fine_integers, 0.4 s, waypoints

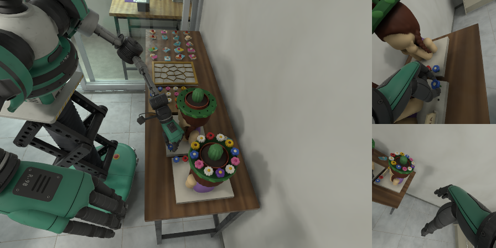R 367 -462 454, 0 0 -100, 100 0 0, 96, tips 15 -12 123, 21 106 124, 4 106 125, -13 107 122, -28 104 102. L 485 -81 58, -1 0 -100, -72 69 0, 11, tips 16 -29 124, 16 -65 125, 6 -45 63, -11 -43 56, -22 -42 51. Base. Camera 510 -557 814, 4 63 -77, 99 6 10
36721,-46152,45433,-22205,-22210,-7,9600,1495,-1203,12307,2111,10564,12424,395,10633,12533,-1254,10668,12163,-2815,10435,10223,48536,-8069,5802,12325,-28806,-10,1123,1557,-2858,12404,1567,-6500,12482,641,-4461,6295,-1059,-4289,5565,-2215,-4159,5082,0,0,0

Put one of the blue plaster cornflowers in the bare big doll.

36736,-46144,45429,-22203,-22208,-5,9600,1492,-1200,12307,2112,10562,12425,393,10631,12533,-1256,10666,12164,-2816,10434,10224,48412,-8025,4956,12200,-28858,-17,0,1652,-4244,12013,1736,-5253,12113,642,-4463,6287,-1080,-4315,5522,-2175,-4155,5088,2,-15,-1
